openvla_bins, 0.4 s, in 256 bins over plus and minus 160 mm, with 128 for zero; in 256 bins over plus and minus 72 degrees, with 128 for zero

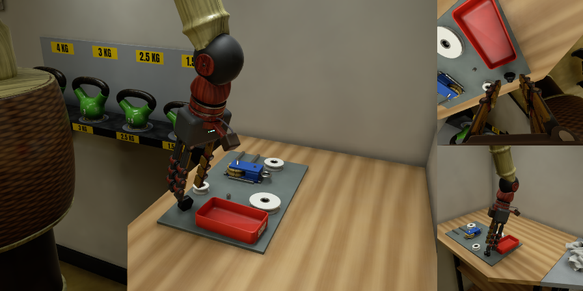R -62 76 772, -22 78 58, -77 23 -60, 46. Base. Camera 1303, 2 -92 -39

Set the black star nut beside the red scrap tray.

129 141 133 133 126 133 88 128 128 128
